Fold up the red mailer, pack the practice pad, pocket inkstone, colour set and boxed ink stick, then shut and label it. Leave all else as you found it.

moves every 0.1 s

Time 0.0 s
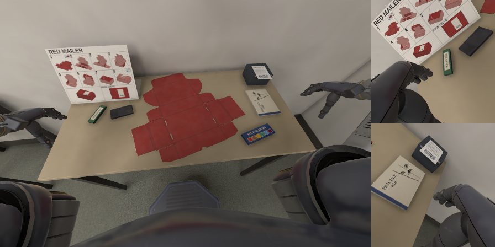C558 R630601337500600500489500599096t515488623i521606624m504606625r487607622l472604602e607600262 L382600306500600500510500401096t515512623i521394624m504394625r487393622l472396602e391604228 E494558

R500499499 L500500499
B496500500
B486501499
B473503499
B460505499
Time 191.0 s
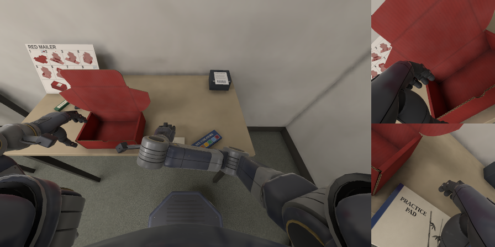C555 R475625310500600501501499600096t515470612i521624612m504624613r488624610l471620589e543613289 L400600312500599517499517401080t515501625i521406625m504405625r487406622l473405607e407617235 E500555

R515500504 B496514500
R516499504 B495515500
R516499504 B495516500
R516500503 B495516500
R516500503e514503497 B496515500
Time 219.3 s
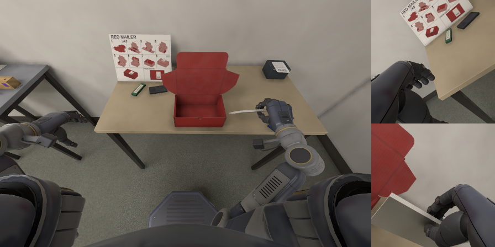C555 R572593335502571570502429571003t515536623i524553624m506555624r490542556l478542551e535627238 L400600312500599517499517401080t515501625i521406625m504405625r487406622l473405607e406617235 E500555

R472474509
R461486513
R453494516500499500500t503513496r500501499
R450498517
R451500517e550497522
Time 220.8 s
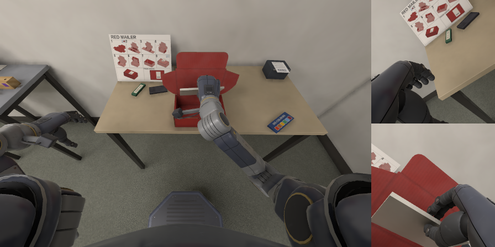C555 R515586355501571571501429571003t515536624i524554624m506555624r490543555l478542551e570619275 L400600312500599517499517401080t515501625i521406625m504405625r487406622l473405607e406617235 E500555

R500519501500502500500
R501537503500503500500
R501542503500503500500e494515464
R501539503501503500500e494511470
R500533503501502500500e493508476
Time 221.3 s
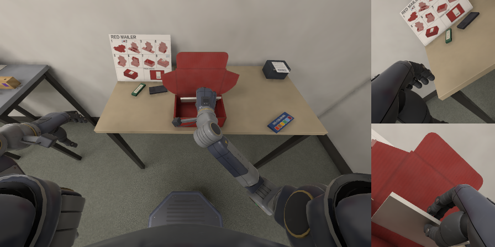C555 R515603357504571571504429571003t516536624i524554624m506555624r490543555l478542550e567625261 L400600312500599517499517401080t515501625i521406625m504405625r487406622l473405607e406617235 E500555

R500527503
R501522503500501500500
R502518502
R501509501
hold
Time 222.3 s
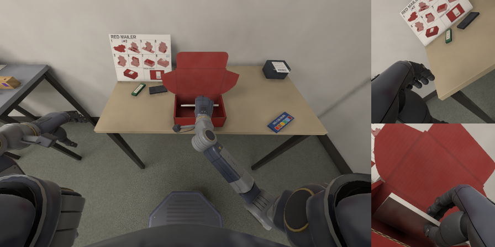C555 R515614359506571571505429571004t516535624i524553625m506555624r490543555l478542550e564627254 L400600312500599517499517401080t515501625i521406625m504405625r487406622l473405607e406617235 E500555

R503496506495499501500t500499500i500501500m500501500
R503499505493499500500t500498500i500503500m500502500
R502503502492499500500t500497500i500504500m500504500
R501507499490499501500t500496500i500505500m500505500
R500509496488500501500t500487500i500514500m500513501r500498504l500498504
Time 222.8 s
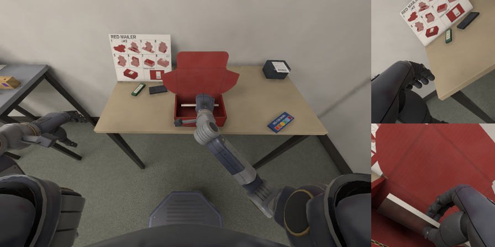C555 R516616361503580560504440580012t515531624i524557625m507559624r490543555l478542550e567625262 L400600312500599517499517401080t515501625i521406625m504405625r487406622l473405607e406617235 E500555

R500512496487500501500t500479499i500520500m500519501r500499503l500499503
R501514497486500501500t500478499i500517501r500498507l501498506
R501514498486500501500t500483498i500510500r500499504l500499503
R500514499486500501500m500503500
R500514499486500500500r500500502l500500502
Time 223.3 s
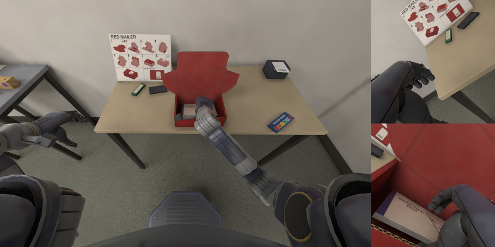C555 R515624359502593538505462592057t515505623i524577625m507577625r490540562l478539556e568622270 L400600312500599517499517401080t515501625i521406625m504405625r487406622l473405607e406617235 E500555

R501512499488500500500t501500501i500501500m500501500r500500502e503492516
R501511499490500501500t500504501r500500502
R501510499492500501500t500505501r500500502l501500502
Rt500507501r500500502
Rt500503501i500499500m500498500
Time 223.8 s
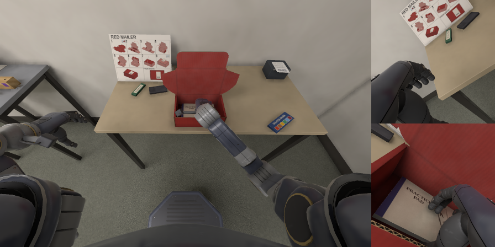C555 R516629358501597522505478597057t515507624i524578625m507579625r490540565l479539559e569619276 L400600312500599517499517401080t515501625i521406625m504405625r487406622l473405607e406617235 E500555

Rt500510500i500496499m500494499r500500499l500500499
R501502500t500516499i499493499m499491498r500500497l500500497
Rt500519499i499492499m499489498
Rt501519498i499492499m499489498r500500497l501500497
L503500503
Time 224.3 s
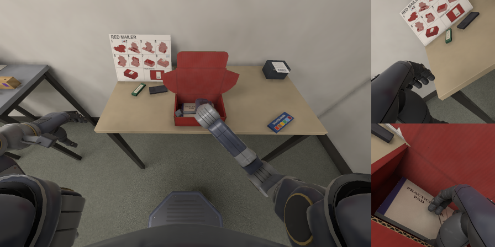C555 R515629358501597523505477597050t515511624i523575625m506577624r490540562l479539556e569619276 L400600312500599517499517401080t515501625i521406625m504405625r487406622l473405607e406617235 E500555

R501503499497501500500t501512499i500498500m500496500r500500499l501500500 L512502519499499499500
R501504498495501500500t500502500i500507501m500506501r500500502l500500502 L521505536498498497500
R501505497495501500500t500494500i500513501m500512501 L526507544498497497500
R501505497494501500500t500493500i500514500m500512501 L527507545499497497500
R500503497495501501500t500493500m500511501r500500502l500500502 L526506545499497497500e491491531
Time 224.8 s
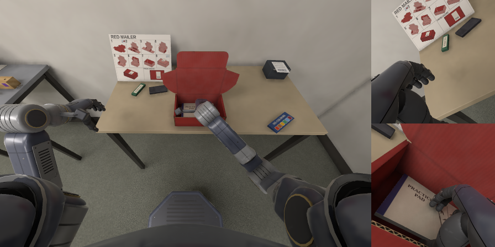C555 R515630357501599517506483598063t515509624i523587625m506587625r490540564l479539558e568618277 L411604332505599514504513401080t515501625i521406625m504405625r487406622l473405607e402614247 E500555

R500498496496501501500t500493500i500503500m500507501 L526506545499497496500e491489532
R500478496498501500500r500500502l500500502 L526506544499497496500
R501456497t499496500m500499500 L526506544499497497500
R504448496t499500500m500497500e501479530 L526506544499497497500
R509453495499499500500t500502500e504479526 L526506545499497497500
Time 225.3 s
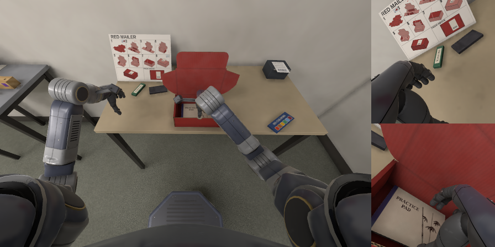C555 R516612355501599514507486599072t515503624i523589626m506590626r490540566l479539560e568612287 L425608357511599510510509401080t515501625i521406625m504405625r487406622l473405607e400608266 E500555

R522467495499496500500e512488510 L526506545499497496500
R536482495499493500500 L527506544499497496500
R548495495498491500500t500501500 L527506544500497497500
R553502495498490499500 L526506544500497497500
R555504496498490499500 L525506545499496496500e516481535
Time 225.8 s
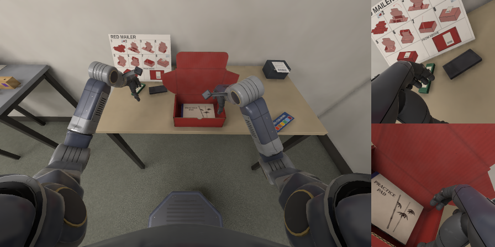C555 R538607353500599511492489599069t515505624i523589626m506589626r490540566l479539560e578612282 L440612381516598508516505401080t515501625i521406625m504405625r487406622l473405607e405600285 E500555

R556504496498490500500 L525506545499496496500m500501500e518479535
R556505496498490500500 L525507545499497496500
R555505496498490499500 L525507544499497496500
R555504496498490499500e519496483 L525506544499497497500
R555504496498490499500 L523505541499497497500
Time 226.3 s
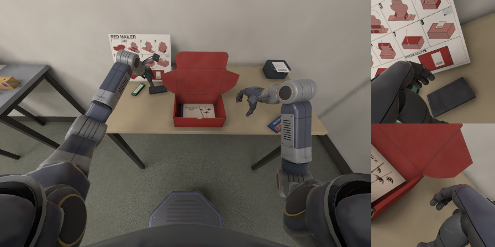C555 R568609351499600507474493596069t515505624i523589626m506589626r490540566l479539560e588614269 L454616405522597505521500402080t515501625i521406625m504406625r487406622l473405607e419588304 E500555

R555504495498489499500 L514503525
R555504495498489499500 L504501508
R554504495498490499500
R554504495498490499500
R554504496498490499500
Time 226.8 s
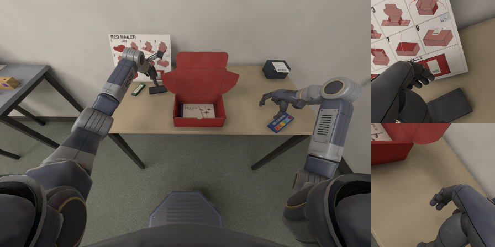C555 R599612348499600503455497589069t515505624i523589626m506589626r490540566l479539560e598608265 L456616410523597505523500403080t515501625i521406625m504406625r487405622l473405607e424584308 E500555

R555504496498490499500
R554504496498490499500e522475504 L500499499
R550504496499490499500e521474505
R531502497499494499500
hold
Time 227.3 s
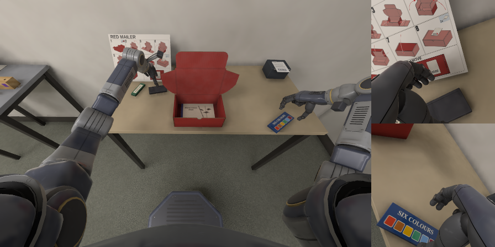C555 R621614347499600500442500582069t515505624i523589626m506589626r490540566l479539560e607596267 L456616410523597505523500403080t515501625i521406625m504406625r487405622l473405607e424584308 E500555

hold
hold
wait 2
L499499499
R498499499 L498499499
hold
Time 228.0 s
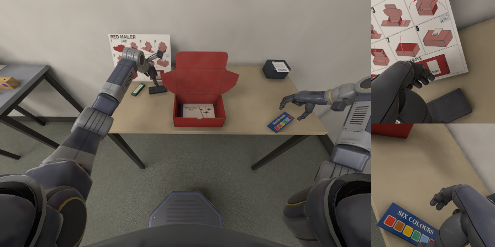C555 R621614347500600500442500582069t515505624i523589626m506589626r490540566l479539560e607596267 L456616410523597505523500403080t515501625i521406625m504406625r487405622l473405607e424584308 E500555

hold
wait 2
Lt500501500i500498501m500499500r500501500
Lt500505500i501494501m501496501r500518497l500507502
Lt500509499m501492500r501543482l504534500
Lt500510499i502492499m502490500r502550458l507554479
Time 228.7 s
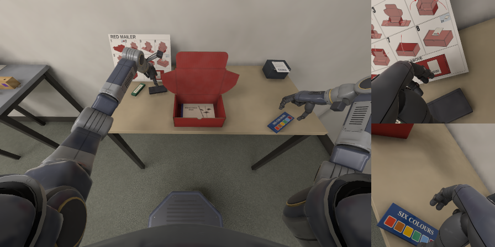C555 R621614347500600500442500582069t515505624i523589626m506589626r490540566l479539560e607596267 L456616410523597505523500403092t515507624i522399626m505400626r488438612l475428611e424584308 E500555

Lm502492500r502533452l505545456
Lr501512464l502520453
Lm500498500r501502484l500502475
Lt500501500i500499500l500498491
Lr500500498l500499497
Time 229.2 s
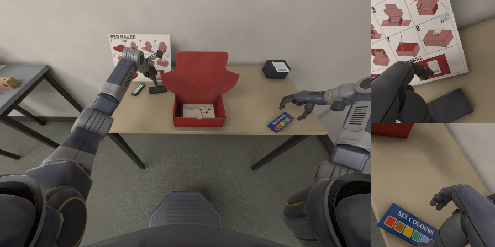C555 R621614347500600500442500582069t515505624i523589626m506589626r490540566l479539560e607596267 L456616410523597505523500403096t515512623i524394624m506393626r490460567l479461562e424584308 E500555

hold
L499500499t500491502i500504501m500504500r500500499
L499504499t500488502i500512501m500512500l501500499
L499508498t500492501
L499509498t500496500m500504500
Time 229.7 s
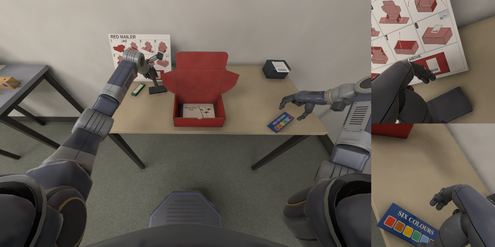C555 R621614347500600500442500582069t515505624i523589626m506589626r490540566l479539560e607596267 L456618410523597505523500403082t515502625i523406626m506403626r490460566l479461560e424584308 E500555

L499509499t500498500m500503500
L499509499t500494501m500504500r500500499
L499509498500499500500t500498500m500503500r500499500
L499509498t500494500i500503500m500502500r500500499
L499509498t500486500i500508500m500506499r500500497l500500498
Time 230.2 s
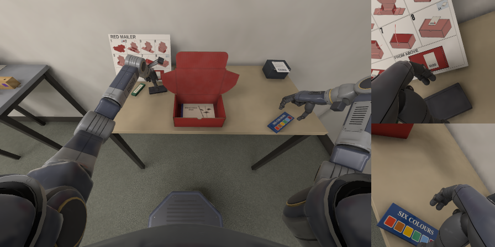C555 R621614347500600500442500582069t515505624i523589626m506589626r490540566l479539560e607596267 L455624410523597506523500403073t515496625i523409626m506407626r490460565l479461559e425587307 E500555

L499510498t500499500i500501500m500502500r500500501l500501500
L499512499t500506499i500496500m500498500r500500501l500500501
L500515499
L499517499
L499512499
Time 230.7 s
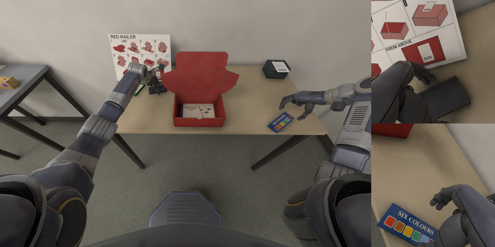C555 R621614347500600500442500582069t515505624i523589626m506589626r490540566l479539560e607596267 L455632410523597505523500403077t515499624i523407626m506407625r490460566l479461560e426589306 E500555

hold
L499501498
hold
Lt500495500i500503499m500504500
Lt500487500i500511500m500512500
Lt500487500i500511500
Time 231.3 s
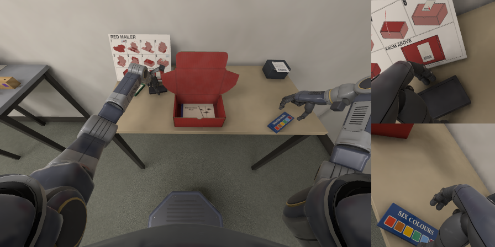C555 R621614347500600500442500582069t515505624i523589626m506589626r490540566l479539560e607597267 L455632410523597506523501403074t515497624i523409625m506408625r490460566l479461560e426590306 E500555

L499501498499500499500t500488500i500513500m500512500
Lt500491500i500511500m500512500
Lt500497500i500501500m500501500l500500499
Lt501490499i500502499m500502499r500500497l500500497
L499501498t502482498i499505499m499504499l501500497
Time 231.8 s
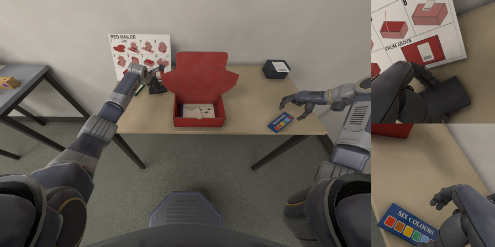C555 R621614347500600500442500582069t515505624i523589626m506589626r490540566l479539560e607597267 L456632410524597506523500403055t515488624i524418625m507418625r490460565l478461559e426590306 E500555

Lt501483498r500500497
Lt501482497i499510499m499509499r500500497l501499497
hold
Lr500500497
L499498499m500509499r500500497l500500498
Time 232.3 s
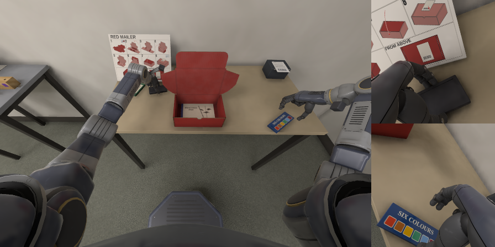C555 R621614347500600500442500582069t515505624i523589626m506589626r490540566l479539560e607596267 L456632410524597506523500403053t515486624i523418625m506418625r490460561l479460555e426590306 E500555

L499485499e497492503
L499471499t501483498r500499497l500500498e495487505
L499461499
L499463498
L499477499r499499499l500499499
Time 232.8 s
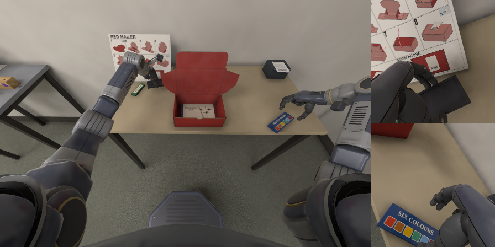C555 R621614347500600500442500582069t515505624i523589626m506589626r490540566l479539560e607596267 L456618409524597505523500403053t515486624i523418625m506418625r490459557l479460552e424585307 E500555

R499499499 L499492499
hold
Lr500498499l500499499
Rt500497500i500503500m500503500 L499497495
L498492478500501500500
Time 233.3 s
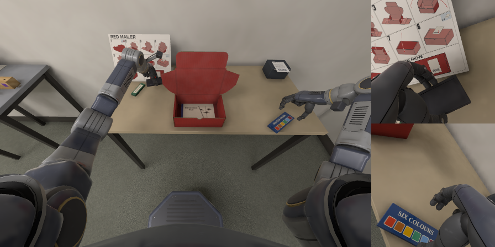C555 R621614347500600500442500582069t515505624i523589626m506589626r490540566l479539560e607597267 L455617409524597505523499403053t515486624i523419625m506418625r490458556l478458551e423584307 E500555

L496487460500503500500
L495485451500504500500e474521476
L495485449500504500500e476518476
L496485450500503500500e481517476
L497485451499504500500e485515478
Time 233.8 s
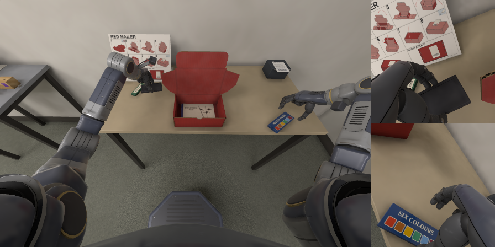C555 R621614347500600500442500582075t515502624i523592626m506592626r490540566l479539560e607596267 L454609385524597505518501402053t515486624i523419625m506418625r490457556l478458551e411595295 E500555

L502487454499504500500e490512482
L508489459499504500500e494509487
L515491466499504500500e499506493
L523494473499504500500e504504499
L533497480499504500500e509502506
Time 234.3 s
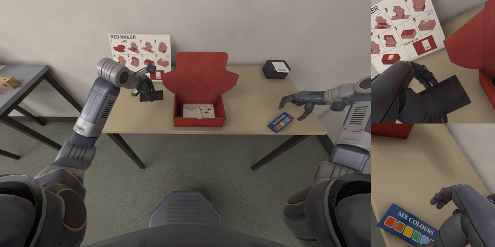C555 R621614347500600500442500582075t515502624i523592626m506592626r490540566l479539560e607597268 L460604365524597503511500401053t515486624i523419625m506418625r490457556l478458551e409601288 E500555

L540499486500504500500e513499511
L545501491500503499500e518497515
R499501499 L549502494500503499500e522496518
R499514498 L550502495500504500500e525494519
R500527497 L550502496500504500500e526493518
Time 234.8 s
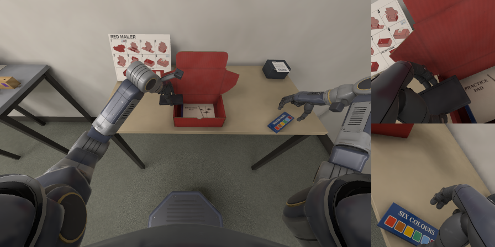C555 R621617347500600500442500582075t515502624i523592626m506592626r490540566l479539560e607598267 L484605360524597501505500400053t515486624i523419625m506418625r490457556l478458551e419599296 E500555

R500531497 L550503496500503500500e527493517
R499529498501500499500 L550503495500503500500e529493516
R499524499 L550502495500504499500e530492515
R499519499 L546501496501503499500e529492512
R499510499500500500500 L527501497e518495507
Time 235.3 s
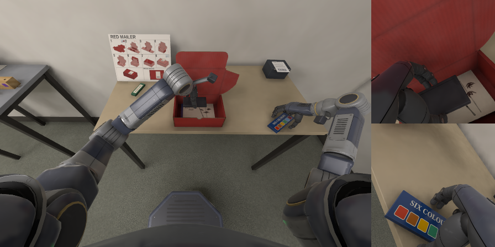C555 R621631346500600500442500582075t515502624i523592626m506592626r490540566l479539560e603604264 L512607358524597499498500400053t515486624i523419625m506418625r490457556l478458551e435595305 E500555

L508499498500501500500
hold
hold
hold
hold
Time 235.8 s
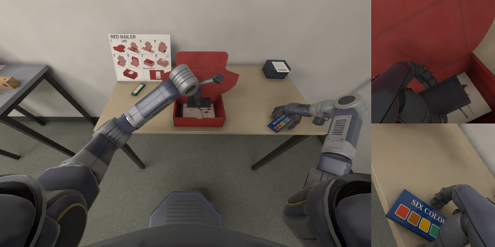C555 R621632346500600501443500582074t515502624i523592626m506591625r490540566l479539560e602604264 L514607358524597499498499400053t515486624i523419625m506418625r490457556l478458551e436594305 E500555

Rt500508500i500493500m500492500 L500518501
Rt500512500i500489500m500488500 L500537502500499500500t501484498i500508500m500507499
Rt500512500i500489500 L500543502t501485498
Rt500511500i500489500m500488500 L500537502
Rt500510500i500490500m500495500 L500528501t501486498e497510491
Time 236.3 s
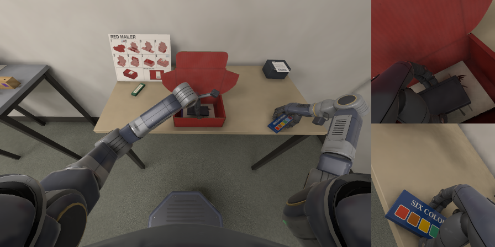C555 R621632347500600500442500582052t515513625i523580626m506580626r490540566l479539560e603604264 L515625359524597499498499400053t515486624i524418626m507418625r490457556l478458551e436602300 E500555

R499498499t500498500i500500499m500499500 L500519500e497505494
R499485498t501504499i500500499m500498499r500500499l500500499 L499508500
R499470499t501509499i500497499m500496499r500500497l500500497 L499502499
R499461499t501514499i500495500m500494499l501500497 L499500498i499507499
R499464499t500512499i500492500m500493499r500500497
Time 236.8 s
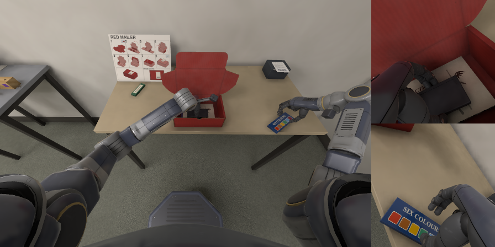C555 R621620346501600500442500582038t516522624i524576625m506575625r491540563l479539557e605601266 L515629360524597499498500400053t515487624i524419625m507418625r490457556l478458551e435604298 E500555

R499478499t499500500i500498500m500498500r499500503l500500502
R499492499t500499500r499500503
Rt500504500i500498500m500498500r500500501l500500501
Rt500501500i500499500m500500501r500500501l500500501
Rt500505500i500496500m500497500r500500499l500500499 L499499499500500500500
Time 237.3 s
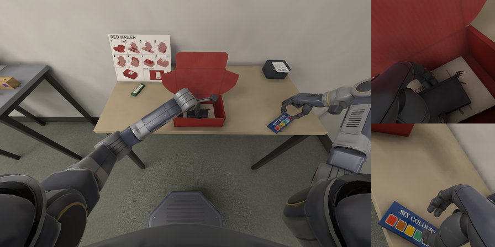C555 R621617346500600500442500582032t515525624i524572625m506572625r490540565l479539559e606598267 L515629360524597499498500400053t515487624i524419625m507418625r490457556l478458551e435604298 E500555

Rt501508498i500494499m500495499r500500497l500500497
Rt501510498m500494498r500500497l501500497
Rm500496499r500500497l501501497
Rr500500497l501501498
R499500499t499485502i500508501m500508502r500500502l500500502 Lt501490499i500505500m500504499
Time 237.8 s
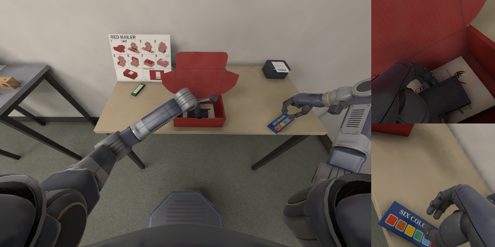C555 R621617346500600500442500582017t516535622i524567624m506566624r490540561l479540555e606598267 L515629359524597499498500400053t515487624i524419625m507418625r490457556l478458551e435604298 E500555

R499504499t499476503i500516502m500517502l500500502 Lt500497500i500501500m500501500
R499508498t499470502i500523501m500524501 L499500499500500499500t500501500i500499500m500499500
R499510498t499479500i500518500r500500502l500500502 Lt500502500i500498500m500498500
R499511498500501500500r500500502 L499495499t500503500i500497500m500496500
R499511498 L499476499t500505500i500495500m500495500
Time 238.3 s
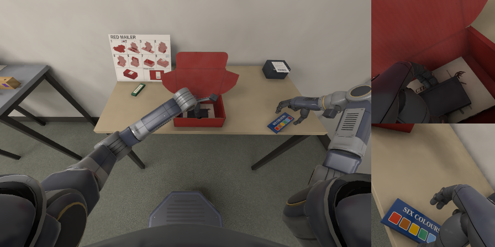C555 R621622346500600500443500582074t515503624i524591625m506591625r490540565l479540559e605601266 L515627359524597499498500400059t515490624i524416625m507415625r490457556l478458551e435604298 E500555

R500509499 L498457497500499500500t500508500i500493500m500493500r500501502l500501501
R500505499l500499501 L495452495500498500500t500506500i500495500m500495500r500502506l501502505
L488458495500497500500r500502504l500502504e497483513
L473472498500493500500r500503504l501502506e488490505
L459484501500488500500r500501505e482499497
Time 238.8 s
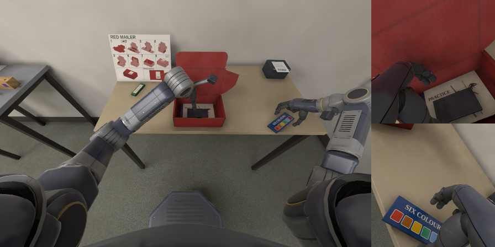C555 R621624346500600500443500582075t514502624i524592625m506592625r490540566l478539560e604602265 L506607358524597502507500400072t515497624i524410625m507409625r490460561l478461557e433596304 E500555

L451492502500485500500l501500504e480505491
L449495502500485500500l500500502e480505490
L449495503500485500500r500500502l500500501e479505489
L449496504499484500500r500500501e481504490
R499499499 L450497507499484500500e483502491
